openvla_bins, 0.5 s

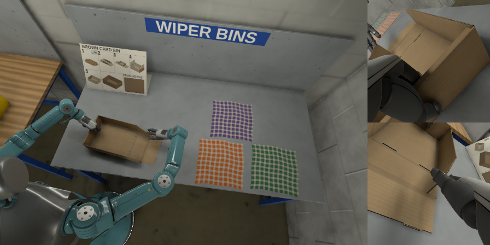R -135 114 1197, -9 51 86, -85 -49 20, 29, tips 55 104 75, 26 144 97, 4 153 102. L -552 49 1203, -7 44 90, -93 -37 10, 3, tips 17 -38 123, 19 -57 124, 4 -56 123. Base. Camera 1978, 5 -44 -90

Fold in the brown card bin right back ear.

101 146 116 128 128 128 76 128 128 128 129 127 129 128 128 128 128 128 128 128 128 128 1 128 128 128 128 128 128 128 128 128 128 128 128
